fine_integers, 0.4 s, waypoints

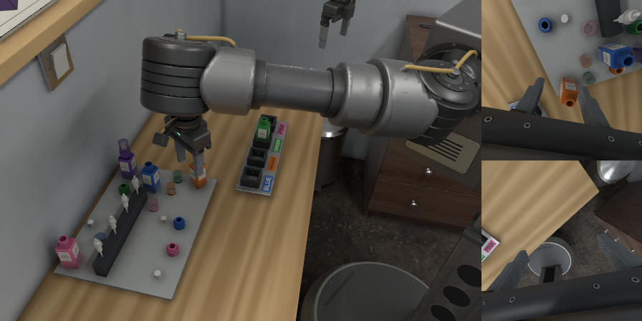R 541 -265 204, 0 0 -100, 0 -100 0, 110. L 498 386 126, 0 0 -100, 100 -7 0, 55. Base. Camera -69 847 815, 48 -55 -68, -73 -68 3
54098,-26486,20372,31410,-4,-10,11000,49797,38637,12613,22992,21357,-1,5481,0,0,0

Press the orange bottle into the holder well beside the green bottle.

54108,-26534,20358,31415,-3,-7,11000,51802,34895,12564,22989,21354,7,5481,1,0,-4
